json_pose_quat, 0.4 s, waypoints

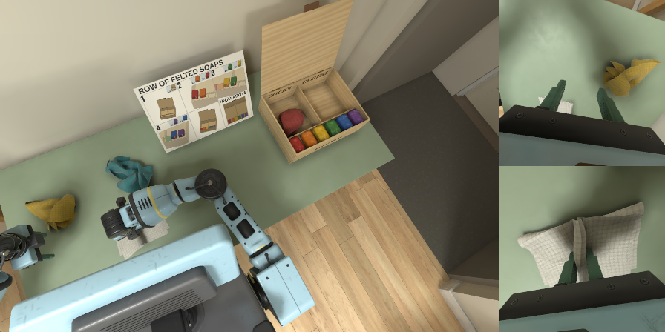R 442 96 834, -1 0 -100, 4 -100 0, 18. L 495 329 971, 1 0 -100, 100 0 1, 60. Base. Camera 229 -151 1868, 22 -23 -95, -48 -87 10
{"right": {"position": [0.442, 0.096, 0.834], "rotation": [0.002, 1.000, 0.019, -0.003], "gripper": 0.018}, "left": {"position": [0.495, 0.329, 0.971], "rotation": [0.002, 0.707, 0.707, 0.005], "gripper": 0.060}, "base": [0.000, 0.000, 0.000]}

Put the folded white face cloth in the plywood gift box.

{"right": {"position": [0.441, 0.095, 0.830], "rotation": [0.001, 1.000, 0.019, -0.002], "gripper": 0.012}}
